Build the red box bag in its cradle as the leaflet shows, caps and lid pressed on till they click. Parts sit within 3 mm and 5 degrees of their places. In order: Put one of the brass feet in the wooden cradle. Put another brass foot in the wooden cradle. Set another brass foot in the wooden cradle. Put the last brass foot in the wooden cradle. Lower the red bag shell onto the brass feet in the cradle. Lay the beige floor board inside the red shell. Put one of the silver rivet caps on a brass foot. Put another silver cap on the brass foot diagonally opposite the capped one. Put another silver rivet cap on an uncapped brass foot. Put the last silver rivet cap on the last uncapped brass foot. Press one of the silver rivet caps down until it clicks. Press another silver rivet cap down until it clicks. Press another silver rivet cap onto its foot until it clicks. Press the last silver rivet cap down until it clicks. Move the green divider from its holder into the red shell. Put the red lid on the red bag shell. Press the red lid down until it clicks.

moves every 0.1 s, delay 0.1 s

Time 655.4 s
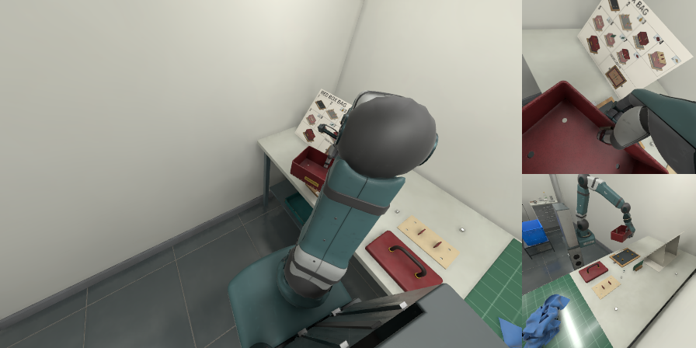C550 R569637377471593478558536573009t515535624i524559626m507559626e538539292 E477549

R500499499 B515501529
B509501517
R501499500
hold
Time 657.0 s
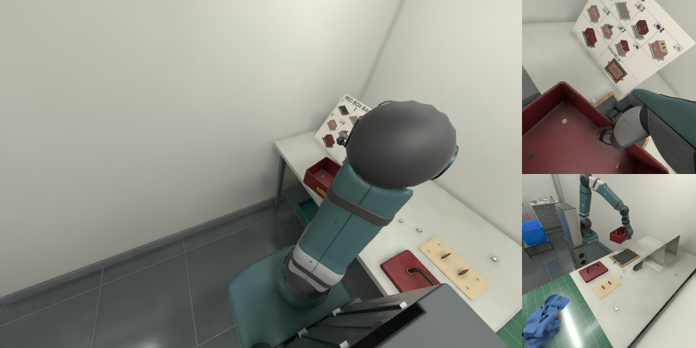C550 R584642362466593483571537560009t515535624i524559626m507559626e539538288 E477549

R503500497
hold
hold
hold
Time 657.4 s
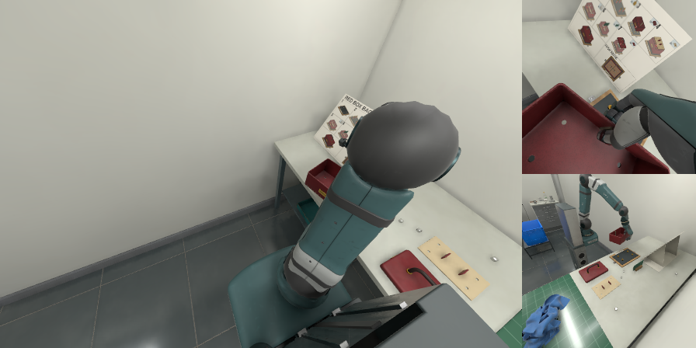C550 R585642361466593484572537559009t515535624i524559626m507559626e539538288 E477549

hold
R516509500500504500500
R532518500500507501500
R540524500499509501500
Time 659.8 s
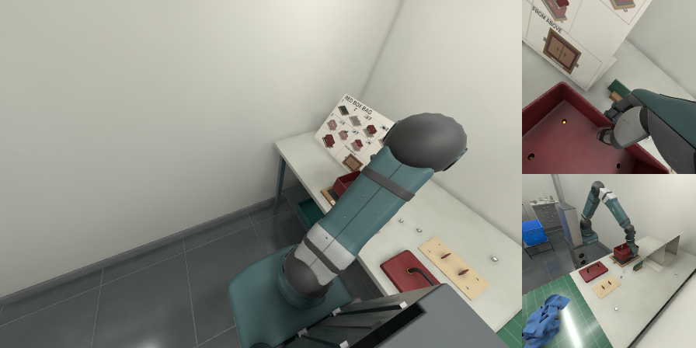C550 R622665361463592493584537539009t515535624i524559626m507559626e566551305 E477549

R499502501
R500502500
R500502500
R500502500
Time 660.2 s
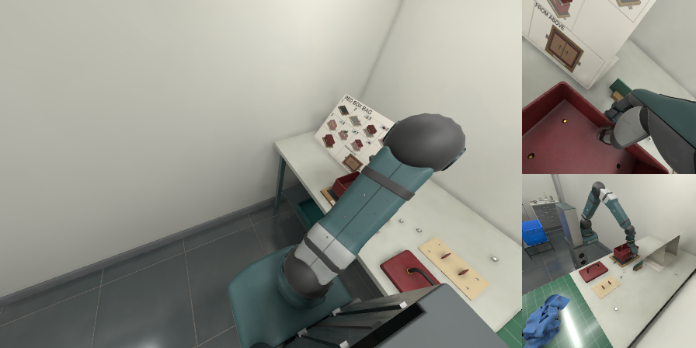C550 R621666361462592492583538540009t515535624i524559626m507559626e566551305 E477549

R499502500
R500502500
R500501500500500500500
hold
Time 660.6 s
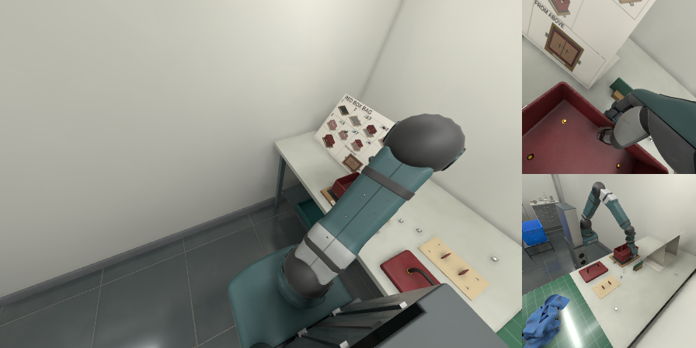C550 R621667361462592492583538540009t515535624i524559626m507559626e567552306 E477549

hold
R500501501
R500503501
R501504501
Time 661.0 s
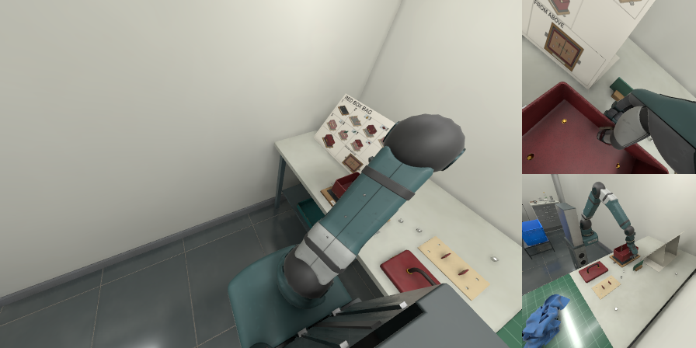C550 R622667361463592492584537540009t515535624i524559626m507559626e567552306 E477549

R501504501
hold
R500501500t500501500
Rm500499500
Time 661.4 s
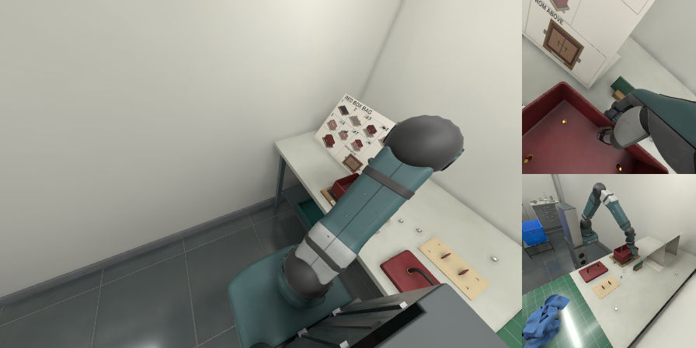C550 R622669362463592492584538540009t515535624i524559626m507559626e568553307 E477549

Rt500499500i500501500m500501500
Rt500497500i500504500m500503500
Rt500495500i500506500m500505500
Rt500490500i500509500m500511499
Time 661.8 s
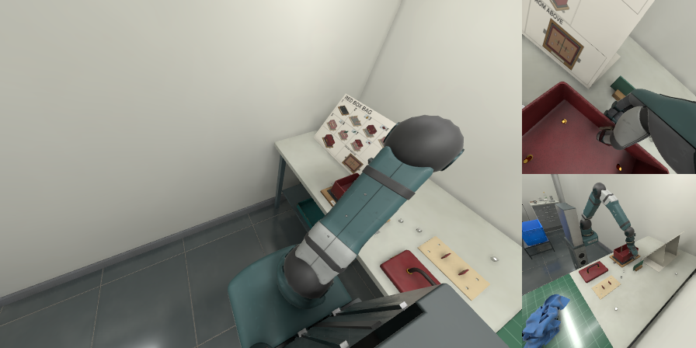C550 R622669361463592492584537540012t515534625i524561626m507560626e568553307 E477549

Rt500493500i500506500m499508499
Rm499504500
hold
Rm500499500
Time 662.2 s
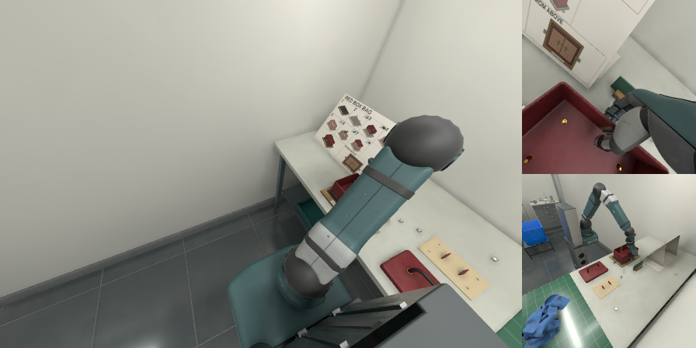C550 R622669362462592492583538540028t515525624i524569626m506569626e568553307 E477549

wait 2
R498489499
R497477499
R497467499
R498462500
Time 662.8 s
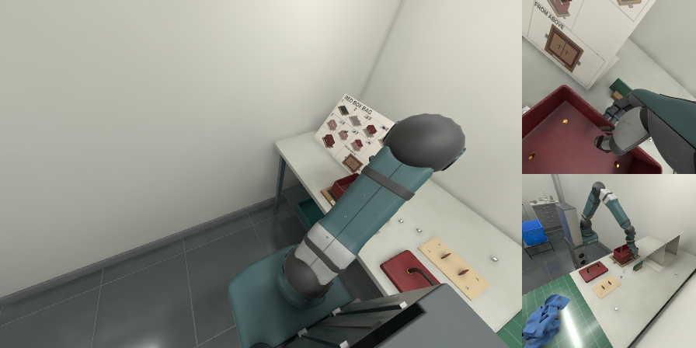C550 R621665361462592492584538540028t515525624i524569626m506569626e566551305 E477549

R499458500
R500459500
R500473500500500500500
hold
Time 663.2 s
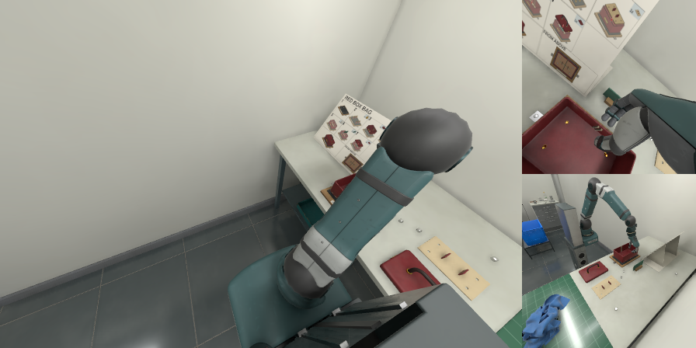C550 R621648361463592492584537540028t515525625i524569626m506569626e559546300 E477549

hold
hold
R500500500
Rt500496501i499505501m500496497
Rt500485502i497517502m499483486
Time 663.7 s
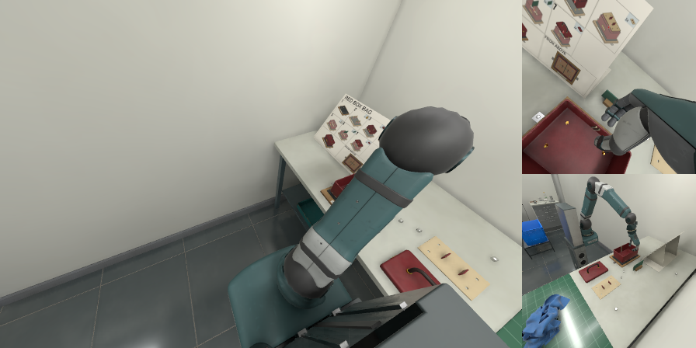C550 R621645361463592492584537540028t515525625i524569626m506569626e559545299 E477549

Rt500473501i497529500m499476469
Rt500469498i495529497m500482459
Rt500478496i494519496m501493467
Ri495508497m501498484
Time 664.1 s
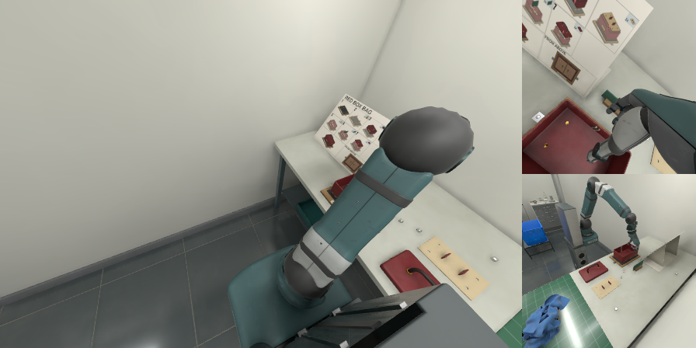C550 R621645361463592492584537540056t515499626i521598627m505544593e559545299 E477549

Rm500499494
Rm500500497
Rt500499500
Rm500501499
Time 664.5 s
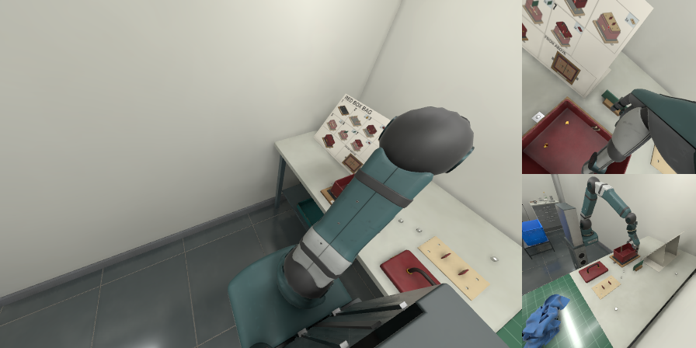C550 R621646361463592492584537540071t515488623i516605624m506543575e559545299 E477549

hold
hold
hold
R498499511500493497500t500504502i499492502
R495499523501486495500t500505501
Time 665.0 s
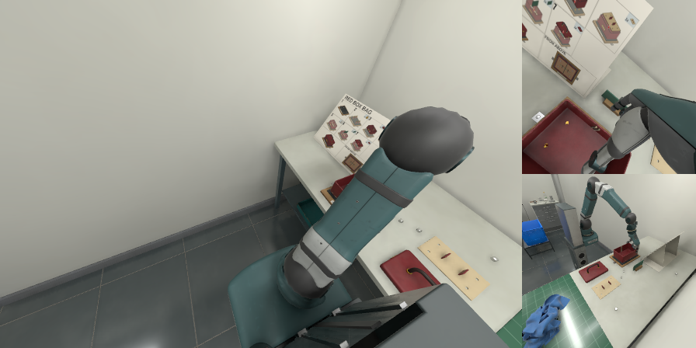C550 R621645361463592492583537541072t515488623i516605624m506544574e559545299 E477549

R493500528501483494500t500502501i500493502m500500499
R493500528501483494500t500506501i500496500m501500500
R493499528501483494500m501500500
R492500529501483493500m500500501
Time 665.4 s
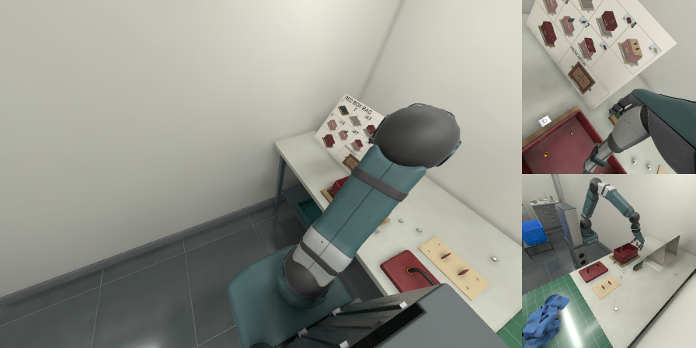C550 R619645372474595485574530561061t515493624i515595626m507544574e558547303 E477549

R493500529501483493500m499500500
R492500529501484493500
R492500529501484493500t500501499
R492500529501484493500t500499500i500499501
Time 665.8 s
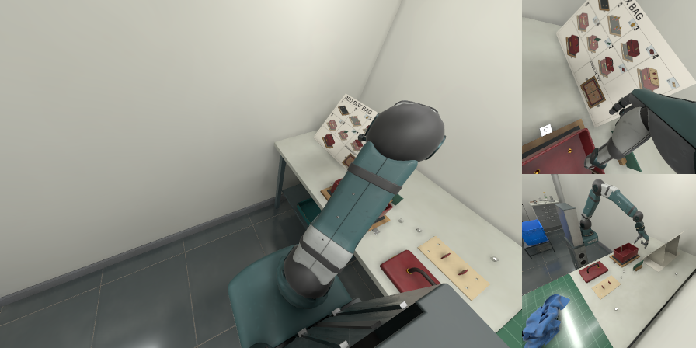C550 R616645384488597481559522577058t515497625i515595625m506544574e558549308 E477549

R492500529501484492500m500500499
R492500529501484492500t500501500i501500500m501500500
R492499530501484492500
R491500530501484492500i500501499
